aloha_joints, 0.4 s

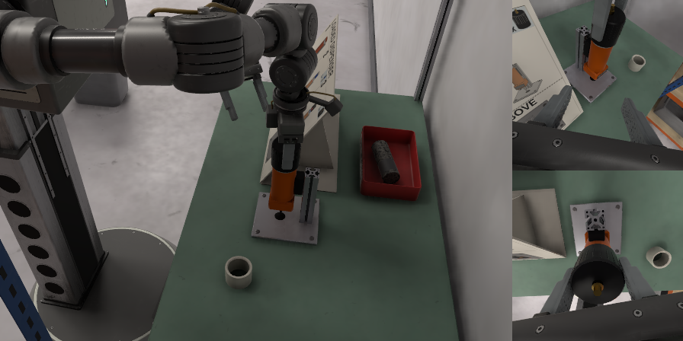R joints 99 5 -109 84 -73 11 156, 546 -56 990, 0 0 -100, 23 -97 0, 59. L joints 62 42 -83 135 -38 -46 -85, 443 68 989, 48 -61 -62, -79 -62 0, 70. Torso joints 801. Base. Camera 622 -851 1704, -12 71 -70, 98 19 2
[1.077, 0.741, -1.456, 2.363, -0.663, -0.805, -1.478, 0.63, 1.729, 0.085, -1.902, 1.460, -1.271, 0.194, 2.716, 0.53, 0.801, 0.000, 0.000, 0.000]

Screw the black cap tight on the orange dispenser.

[1.077, 0.741, -1.456, 2.363, -0.663, -0.804, -1.478, 0.63, 1.729, 0.086, -1.900, 1.461, -1.273, 0.194, 2.717, 0.63, 0.801, 0.000, 0.000, 0.000]
